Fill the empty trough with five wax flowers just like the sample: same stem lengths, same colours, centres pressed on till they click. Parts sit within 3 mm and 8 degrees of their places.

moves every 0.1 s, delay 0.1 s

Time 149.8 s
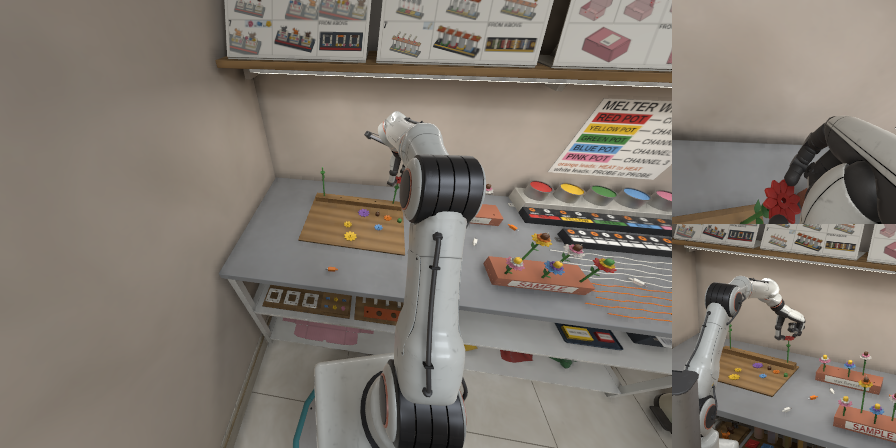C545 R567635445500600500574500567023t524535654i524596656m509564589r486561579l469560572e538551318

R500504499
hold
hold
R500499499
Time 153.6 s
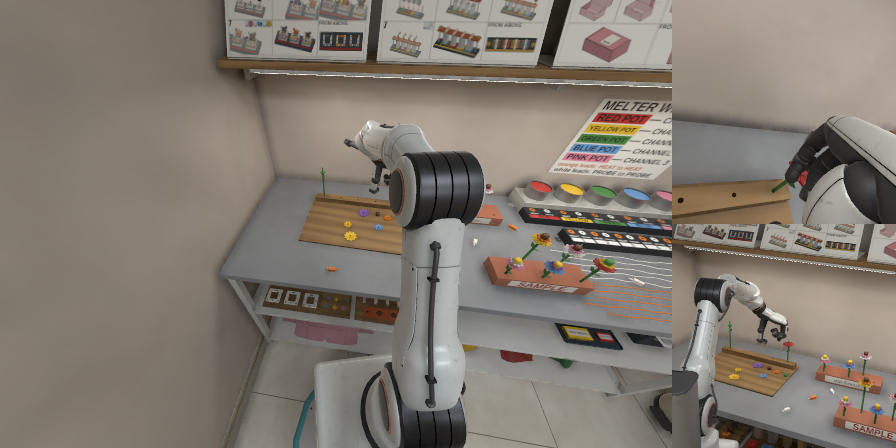C545 R547637436501600501574499568032t523530659i523603660m509562605r486557594l470555585e531545310

R461529474
R461529474
R462527475499499501500
R463527475
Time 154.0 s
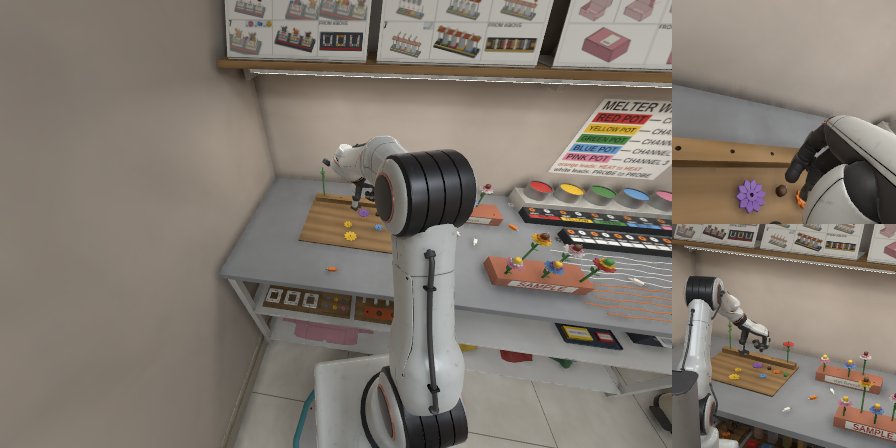C545 R529650426501600501573498568032t523530659i523603660m509562605r486557594l470555585e526544306

R470523480
R479517486
R490509492
hold
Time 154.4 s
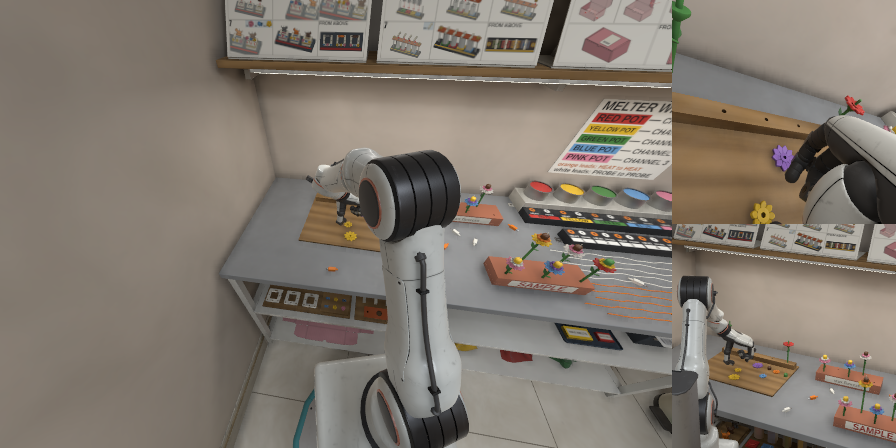C545 R516660418501600501573499569032t523530659i523603660m509562605r486557594l470555585e521544305

hold
hold
hold
hold
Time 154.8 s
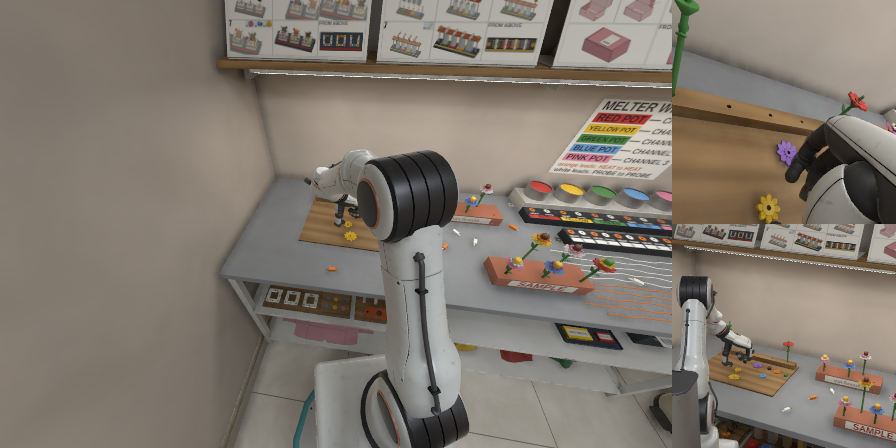C545 R515661417500600500572500569032t523530659i523603660m509562605r486557594l470555585e521544305

R501499500
hold
hold
hold
R501505500500498500500t501505496i501495496
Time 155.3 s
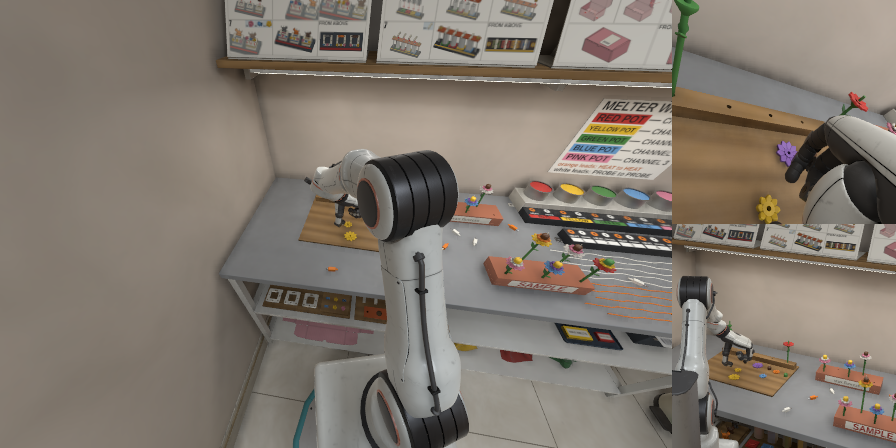C545 R515661417500600500572500569032t523530659i523603660m509562605r486557594l470555585e521544306

R502512500500496500500
R502516499500496501500
R501515499i500497499
R500512499501499500500t500501500i500498500
